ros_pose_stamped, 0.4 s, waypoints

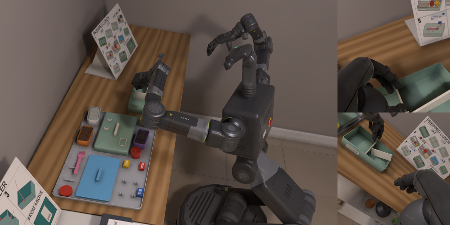R 311 -275 282, 0 -1 -100, 94 34 0, 96, tips 15 -12 123, 21 106 124, 4 106 125, -13 107 122, -28 104 102. L 619 -33 98, 7 -40 -91, -95 -30 5, 24, tips 15 -27 125, 24 -66 126, 6 -66 125, -10 -40 66, -21 -39 60. Base. Camera -129 1528 1321, 27 -73 -62, -89 -44 12
right_pose: {position: {x: 0.3109, y: -0.2747, z: 0.2821}, orientation: {x: 0.575, y: 0.818, z: -0.002, w: 0.001}}
right_gripper: {position: 0.0960}
right_thumb: {thumb_x: 0.0150, thumb_y: -0.0121, thumb_z: 0.1231}
right_index: {index_x: 0.0211, index_y: 0.1057, index_z: 0.1242}
right_middle: {middle_x: 0.0040, middle_y: 0.1063, middle_z: 0.1253}
right_ring: {ring_x: -0.0125, ring_y: 0.1067, ring_z: 0.1216}
right_little: {little_x: -0.0281, little_y: 0.1044, little_z: 0.1022}
left_pose: {position: {x: 0.6195, y: -0.0335, z: 0.0977}, orientation: {x: 0.791, y: -0.576, z: 0.150, w: 0.142}}
left_gripper: {position: 0.0237}
left_thumb: {thumb_x: 0.0150, thumb_y: -0.0275, thumb_z: 0.1247}
left_index: {index_x: 0.0239, index_y: -0.0660, index_z: 0.1256}
left_middle: {middle_x: 0.0065, middle_y: -0.0664, middle_z: 0.1251}
left_ring: {ring_x: -0.0095, ring_y: -0.0402, ring_z: 0.0662}
left_little: {little_x: -0.0214, little_y: -0.0387, little_z: 0.0598}
base: {forward: 0.0000, left: 0.0000, turn_left: 0.000}

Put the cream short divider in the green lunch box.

right_pose: {position: {x: 0.3111, y: -0.2740, z: 0.2821}, orientation: {x: 0.575, y: 0.818, z: -0.003, w: 0.002}}
right_thumb: {thumb_x: 0.0149, thumb_y: -0.0120, thumb_z: 0.1231}
left_pose: {position: {x: 0.6091, y: -0.0942, z: 0.0977}, orientation: {x: 0.781, y: -0.576, z: 0.175, w: 0.166}}
left_gripper: {position: 0.0227}
left_thumb: {thumb_x: 0.0151, thumb_y: -0.0277, thumb_z: 0.1247}
left_index: {index_x: 0.0234, index_y: -0.0651, index_z: 0.1251}
left_ring: {ring_x: -0.0098, ring_y: -0.0397, ring_z: 0.0659}
left_little: {little_x: -0.0213, little_y: -0.0386, little_z: 0.0597}
base: {forward: 0.0000, left: -0.0002, turn_left: 0.000}
